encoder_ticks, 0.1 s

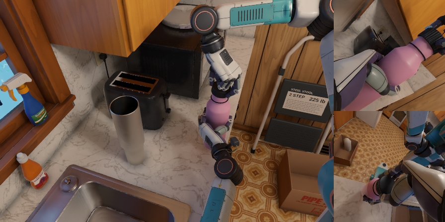R joints -19 133 25 95 146 -107 -140, 378 -346 327, 15 -5 -99, -94 30 -16, 49, tips 16 13 123, 24 77 123, 5 76 123, -8 29 64, -17 31 56. L joints 51 -2 -80 100 -18 -36 153, 380 -363 190, -12 -99 0, -99 12 0, 67, tips 15 -7 123, 21 -94 122, 3 -84 123, -13 -87 119, -29 -96 102. Torso joints 443. Camera 306 257 809, 29 -65 -70, -93 -36 -4
1830,3556,2333,3126,3710,833,451,49,16,13,123,24,77,123,5,76,123,-8,29,64,-17,31,56,2628,2022,1137,3188,1845,1641,3788,67,15,-7,123,21,-94,122,3,-84,123,-13,-87,119,-29,-96,102,443

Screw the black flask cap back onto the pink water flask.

1815,3562,2335,3110,3716,825,444,34,17,50,111,21,55,119,5,55,116,-8,29,62,-16,31,57,2630,2022,1136,3188,1847,1639,3788,52,19,-60,103,20,-73,124,4,-67,120,-12,-79,119,-29,-95,102,443
